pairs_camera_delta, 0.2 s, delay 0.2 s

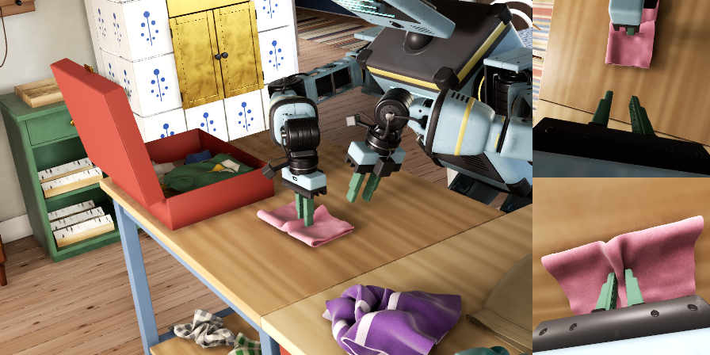R 91 96 1785, 6 93 36, -54 -27 79, 15. L 195 36 1609, -27 81 52, 86 -3 51, 29. Base. Camera 791, -11 -92 -38

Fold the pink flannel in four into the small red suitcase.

R: position x=+4 y=+1 z=+2 rotation rx=+0.1 ry=+0.2 rz=-0.4 grip=-9 | L: position x=+0 y=+0 z=+0 | base forward=+0 left=+0 turn_left=+0.0
